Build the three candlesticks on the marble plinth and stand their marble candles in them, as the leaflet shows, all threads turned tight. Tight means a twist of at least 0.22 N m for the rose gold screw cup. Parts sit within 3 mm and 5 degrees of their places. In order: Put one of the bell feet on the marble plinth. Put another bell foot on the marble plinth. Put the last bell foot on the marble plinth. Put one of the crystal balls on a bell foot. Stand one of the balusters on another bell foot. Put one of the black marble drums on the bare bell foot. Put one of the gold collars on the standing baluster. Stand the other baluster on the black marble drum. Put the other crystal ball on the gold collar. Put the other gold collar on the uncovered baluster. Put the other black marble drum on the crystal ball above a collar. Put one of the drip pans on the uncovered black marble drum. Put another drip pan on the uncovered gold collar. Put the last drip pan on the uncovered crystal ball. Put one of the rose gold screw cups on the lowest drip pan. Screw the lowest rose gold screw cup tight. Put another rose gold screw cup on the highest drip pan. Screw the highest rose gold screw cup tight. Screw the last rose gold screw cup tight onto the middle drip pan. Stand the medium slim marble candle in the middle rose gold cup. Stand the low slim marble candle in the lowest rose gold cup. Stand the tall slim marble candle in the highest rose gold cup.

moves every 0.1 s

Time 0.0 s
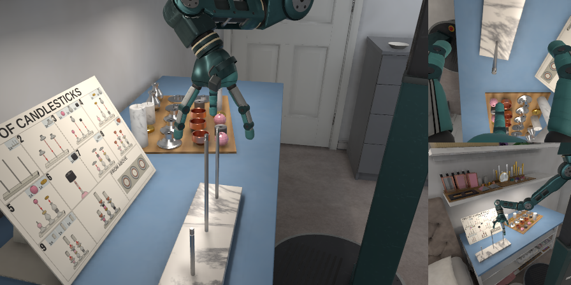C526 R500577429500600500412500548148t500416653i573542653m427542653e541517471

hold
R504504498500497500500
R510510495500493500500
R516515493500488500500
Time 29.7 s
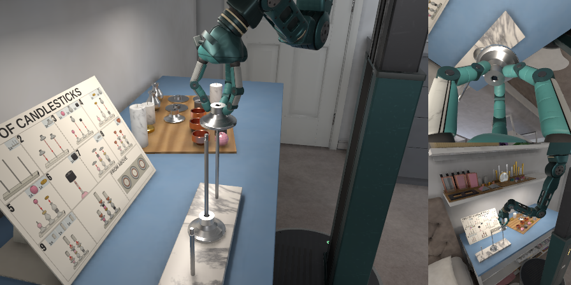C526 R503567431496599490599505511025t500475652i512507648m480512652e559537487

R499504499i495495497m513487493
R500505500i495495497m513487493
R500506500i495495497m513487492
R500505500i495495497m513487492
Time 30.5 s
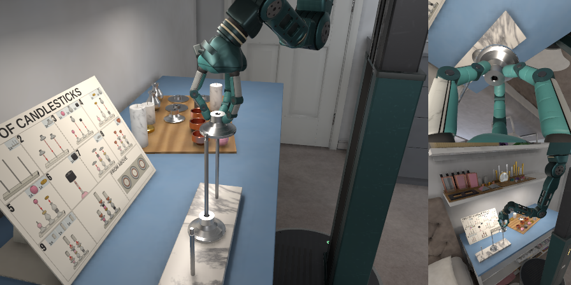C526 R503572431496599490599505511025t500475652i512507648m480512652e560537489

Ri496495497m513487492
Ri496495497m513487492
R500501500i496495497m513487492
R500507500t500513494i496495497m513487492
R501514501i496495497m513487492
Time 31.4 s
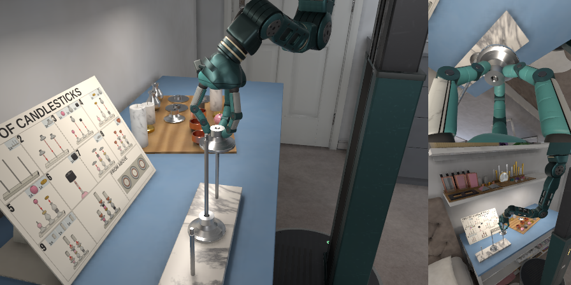C526 R503581431494599487599507511025t500475652i512507648m480512652e562538492

R501526504486500506500i496495497m513486492
R501526504486500506500i497495498m513486492
R501527503486500506500i497495498m513486492
R501528503488500506500i498496499m513486492
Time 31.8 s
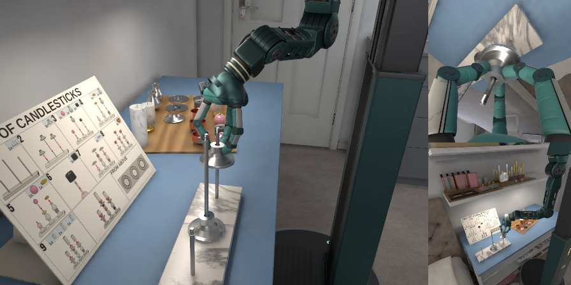C526 R503592431486594468598517508024t500475652i512507647m480512652e570539502

R501529502493500504500t500514494i498496499m513486492
R501530501i498496499m513486492
R500530501499500500500i498496499m513485491
R500530501i498496499m513485491
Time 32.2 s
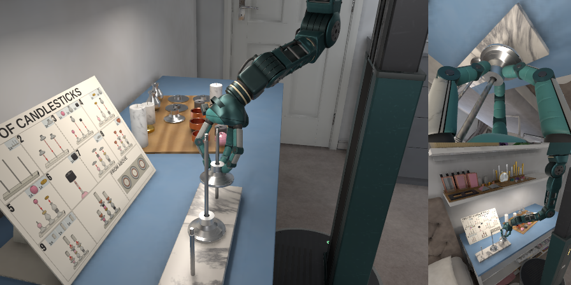C526 R503605431484591462598521507025t500475652i512507647m480512652e571539504

R500530501i498496499m513485491
R501528501i499496499m513485491
R500519501t499513494i499496499m513485491
R500510501i499496500m513485491
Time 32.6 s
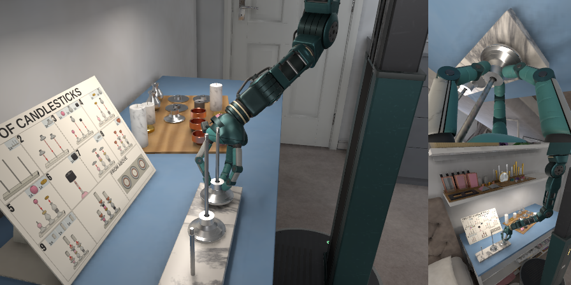C526 R503616431484591462598520507025t500475652i512507647m480512652e568539501

Rt499514494i499496500m513485491
Ri499497500m513485491
Ri500497500m513484491
Ri500497501m513484491
R500501500t500509496i500498500m510490494
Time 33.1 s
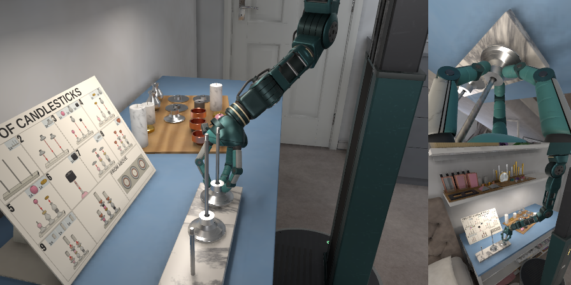C526 R503616431484591462598520507025t500475652i512507647m480512652e568539500

Rt500503499i500499500m503497499
R500500501t500499500m499500500
Rt500499500i501501501m499501500
R499498500t500498500i502501501m499501500
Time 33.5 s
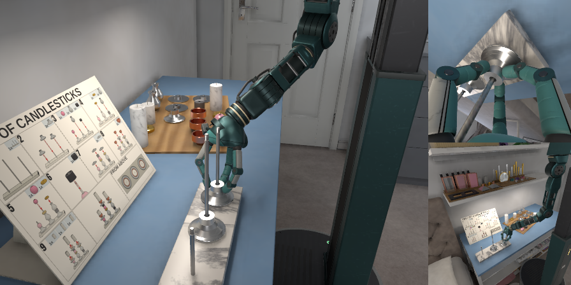C526 R503617432484591462598520507028t500474652i512507647m478513653e568539501

Rt500498500i503502501m499501500
R500495500t500495500i508504502m495503500
R500483500t500496500i510506503
R500469500i510506504
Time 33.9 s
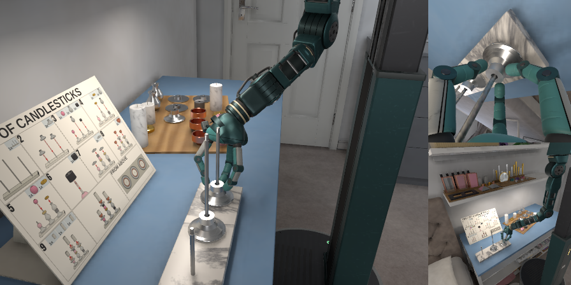C526 R503613432484591462598521507038t500469652i518511649m474515653e569539502

R500457500i508504503m499501499
R501450500i505503502
R500445500
R500444500
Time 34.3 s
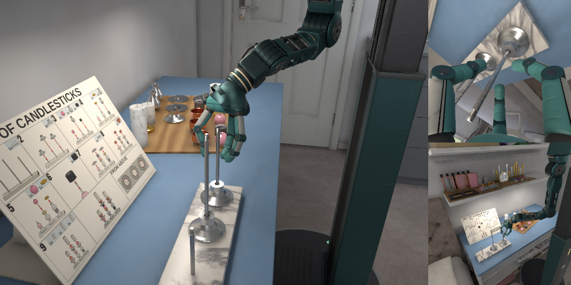C526 R503593432483591462598521507045t500469652i526515652m473516652e572539505

R500445499
R500447501501501500500t500501500
R497453507501503499500
R494459515502506499500
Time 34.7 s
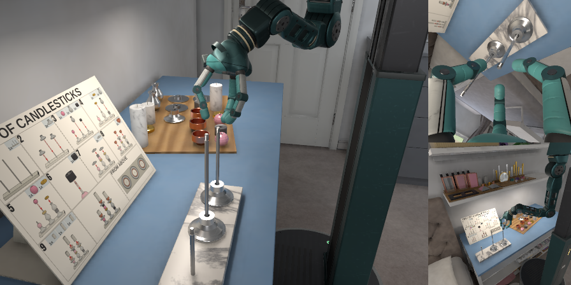C526 R503571433483591463598521505045t500469652i526515652m473516652e571539504

R490466528503511498500
R487471539504515498500
R485476546504518497500
R484479549505519496500
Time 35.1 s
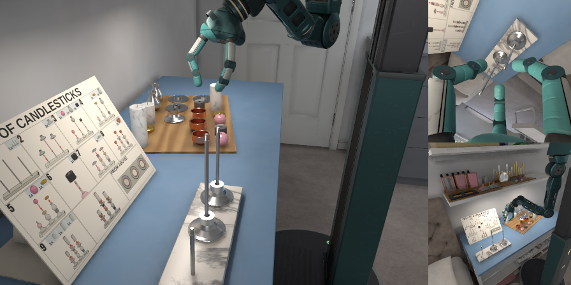C526 R498558448479593471598518487045t500470652i526515652m473516652e570539502

R484483550505519496500
R484486550504518496500
R484489551504518496500
R484491552504517496500
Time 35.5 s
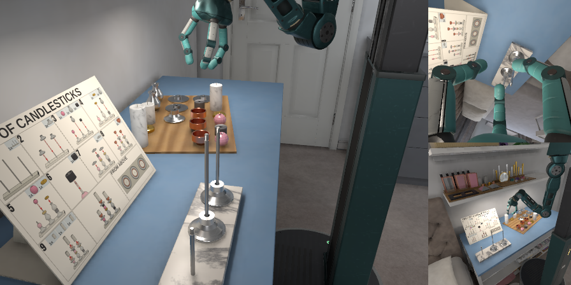C526 R492552469479596481592513463045t500470652i526515652m473516652e565539500

R484493552504517496500
R485494549504516497500
R487494540503513497500
R491496528502509498500
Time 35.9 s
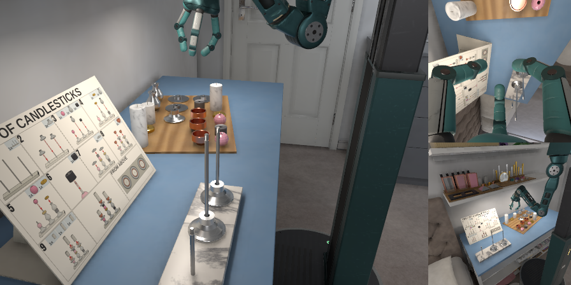C526 R486549489481598490582510444045t500470652i526515652m473516652e559538499

R495498514501505499500
hold
hold
R500500500
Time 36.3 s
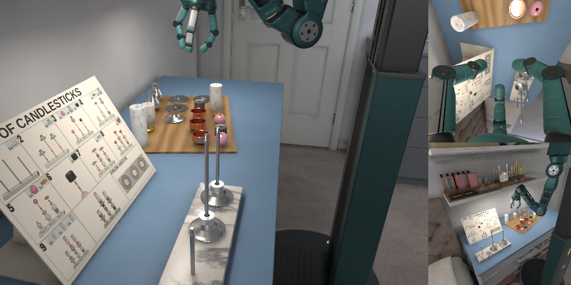C526 R484548493481598491580510441045t500470652i526515652m473516652e557538499

R500501500
R500505500e500505500
R500510500e500511500
R500515500e499516500
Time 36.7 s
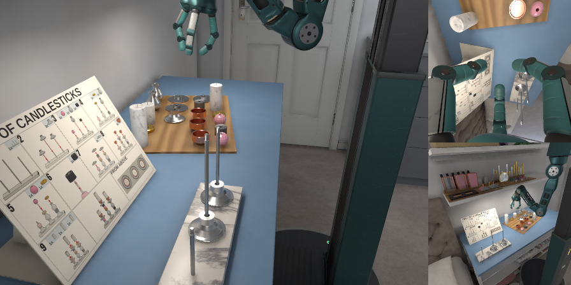C526 R485551493481598491580510441045t500470652i526515652m473516652e557540499

R499519500e500519500
R499524500e502521500
R500526500e504522501
R501525500e503522501
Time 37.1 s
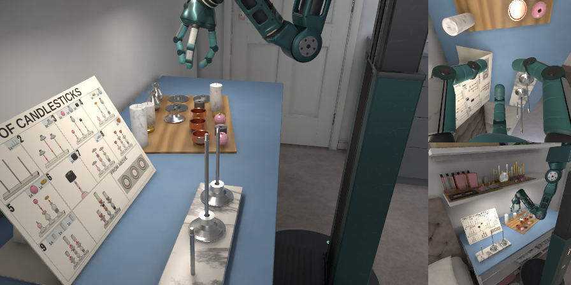C526 R484560493481598491580510441045t500470652i526515652m473516652e558548500

R500522500e501522500
R500521500e500521500
R500519500e499521500
R500520500e500521500
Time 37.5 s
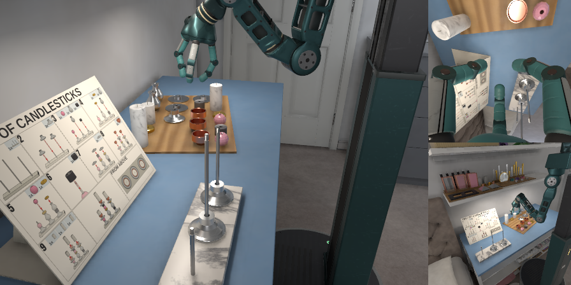C526 R484570493481598491580510441045t500470652i526515652m473516652e558557500

R500520500e499521500
R500521500e500521500
R500521500e500521500
R500521500e501521500
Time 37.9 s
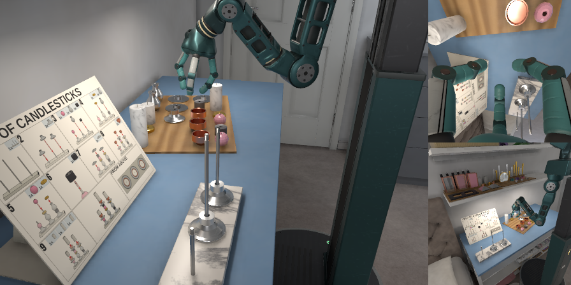C526 R484578493481598491580510441045t500470652i526515652m473516652e558566500

R500521500e500521500
R500521500e500521500
R500520500e499521500
R500520500e500521500
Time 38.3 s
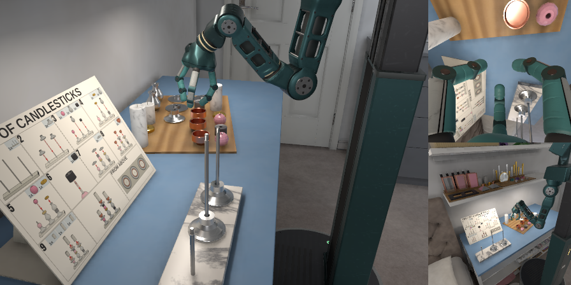C526 R484587493481598491580510441045t500470652i526515652m473516652e558575500

R500520500e500521500
R500520500e500521500
R500521501e500521500
R500521501e500521500
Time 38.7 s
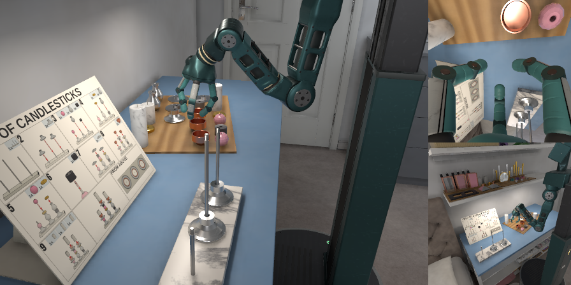C526 R484596493481598491580510441045t500470652i526515652m473516652e558584500

R500521500e500521500
R500521500e500521500
R500519500e499521500
R500517500e497521499
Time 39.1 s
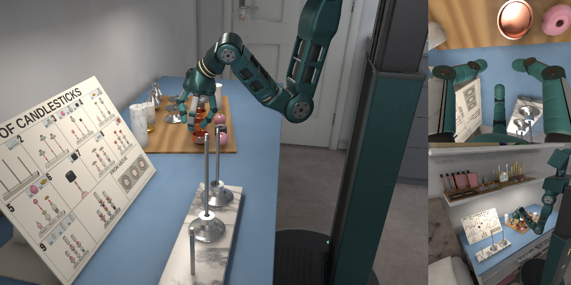C526 R484605493481598491580510441045t500470652i526515652m473516652e558593500

R500512500e495517499
R500507500e497510499
hold
R500500500
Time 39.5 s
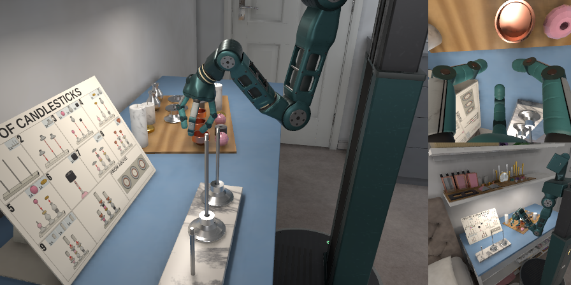C526 R484608493481598491580510441045t500470652i526515652m473516652e557598499

hold
hold
R496498513501504499500
R491495527501509498500
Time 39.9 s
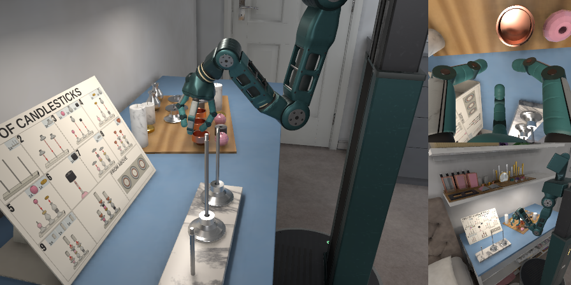C526 R483607496481598493578510438045t500470652i526515652m473516652e556597499

R486492540501513497500
R484491547501515496500
R482490551501517496500
R482490552502517496500
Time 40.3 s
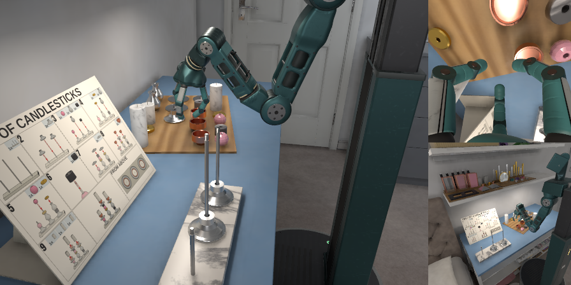C526 R477603516486599497562506422045t500470652i526515652m473516652e544594502

R482492552501518495500
R482496552501518495500
R482501553501518495500
R482505553500518495500
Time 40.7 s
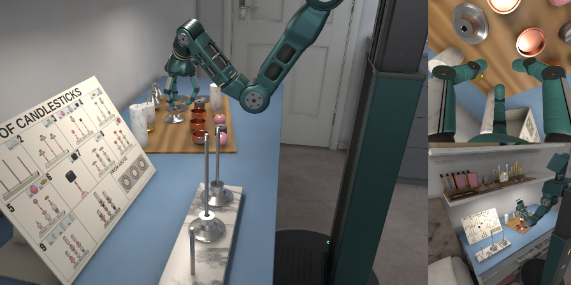C526 R469602539494600500540503409045t500470652i526515652m473516652e531589510

R483511550500517495500
R484517545500516495500
R488520533500512497500
R493520520500507499500
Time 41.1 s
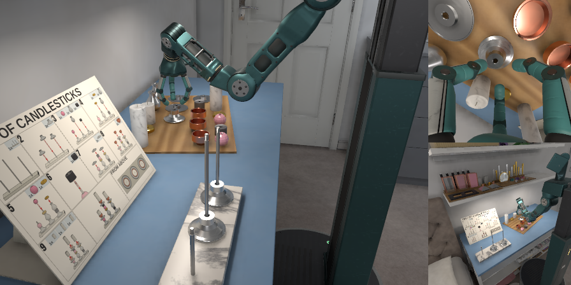C526 R464609555500600499521499402045t500470652i526515652m473516652e523582519

R497513508501503500500
hold
hold
hold
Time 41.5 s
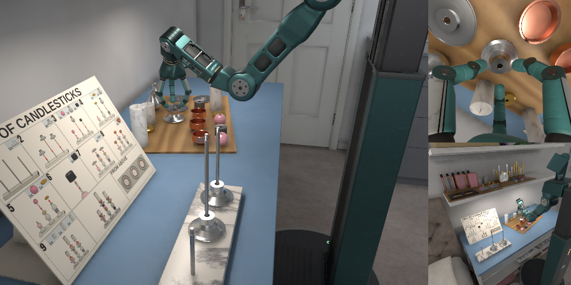C526 R463611556500600500520500402045t500470652i526515652m473516652e523582519

R500506499
R500511499t500501500i499499500m502499500
R500515499t500503499i497499499m503499499
R500516500t500506498i493496498m507496498
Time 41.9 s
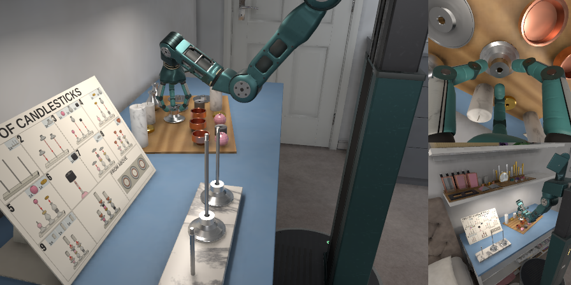C526 R463616556500600500520500402041t500471652i525514652m475515652e524583519

R500514500t500504500i497498500m503499500
R500510500t500508501i494497501m506497501
R500505500t500501501i501500501m500500501
Rt500504498i494496498m506496498
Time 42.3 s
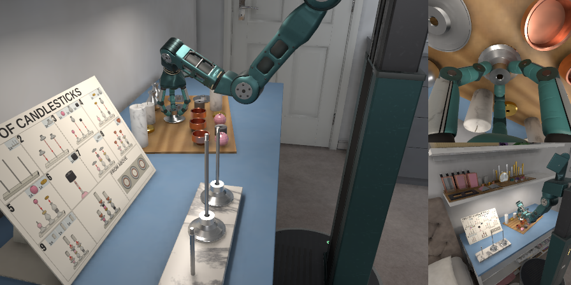C526 R463620556500600500520500402031t500477652i521512652m479512652e525584518

Rt500508496i488493495m511494495
Rm511493495
R500498499500499500500t500507498i491495496m508495497
R500487495500498500500t500507498i490494496m508495497
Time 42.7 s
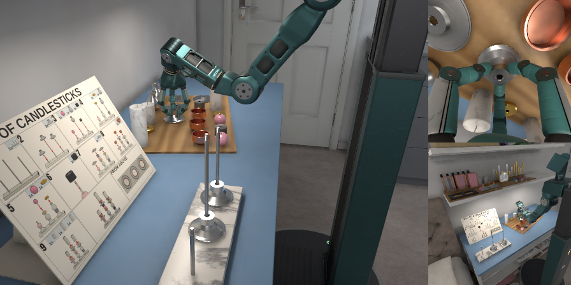C526 R463619556500600500521500402027t500478651i519511651m482511651e525584518

R500476489500497500500
R500470474500492500500t500508497m509494496
R501470460500488500500t500509496i489493494m510494495
R501474450500485500500t500510495i487492493m512493494
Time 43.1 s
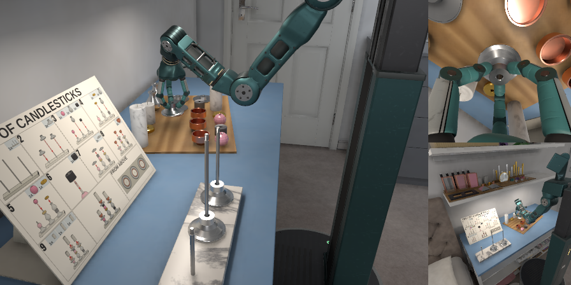C526 R463607544499600501533501406026t500478652i519511652m482511651e524584514

R501478448500484499500t500511495i485491492m513492493
R501482447499483499500
R500483446499483500500i486491493
R500486445500484501500
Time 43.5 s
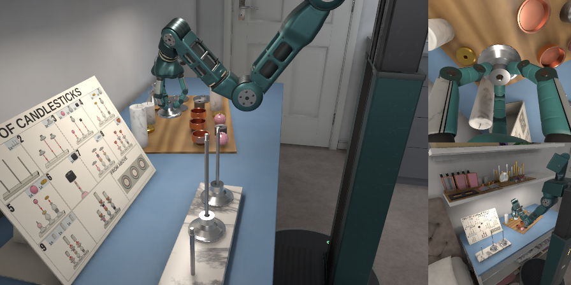C526 R464600521500600501555501416026t500479651i518511651m482510651e524585505

R501487444500484501500
R502489444499484501500
R501490444499484501500
R501491444499484501500
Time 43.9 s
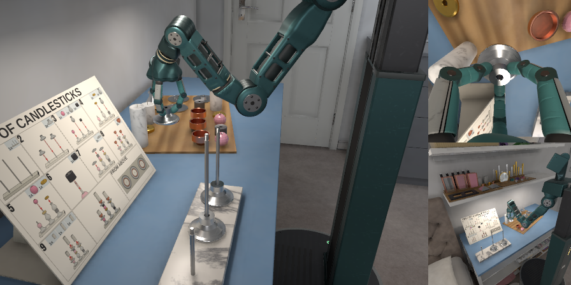C526 R464596497498600500573502431026t500479651i518511651m482510651e524585495

R501490444499485501500
R501490445499485501500
R501490445500485501500
R502489445500485500500
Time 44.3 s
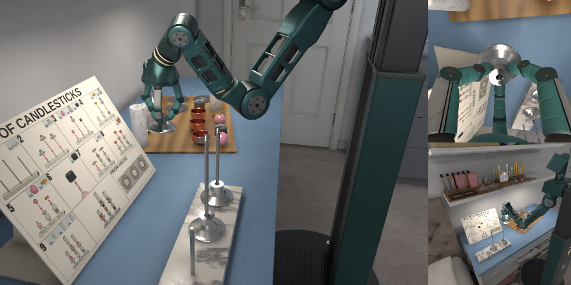C526 R465592474496600500586503449026t500479651i518511651m482510651e524583484

R502488444499485500500
R502487445499485500500
R502487446499486500500
R504486447500486500500
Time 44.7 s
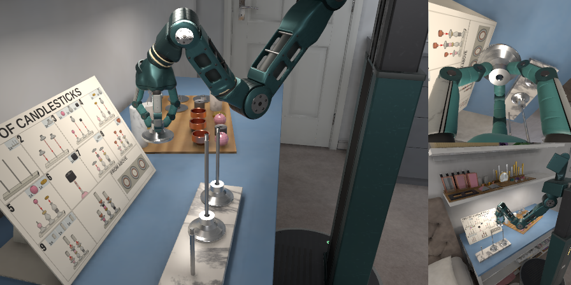C526 R465587451497600499595502468026t500479651i518511651m482510651e522578472

R505486447500486499500
R506486446500485499500
R508487445500485499500
R510489445500485500500
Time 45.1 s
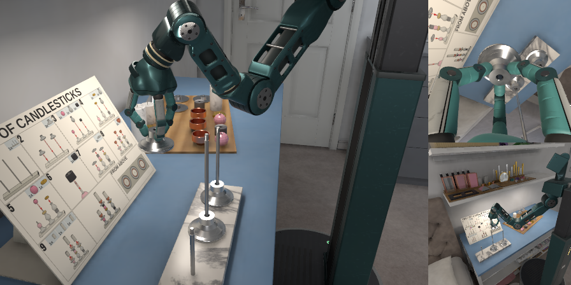C526 R468581428499600500599501490026t500479651i518511651m482510651e522570460

R512490446500485500500
R514492446500485500500
R516494446500485499500
R519497446500485499500
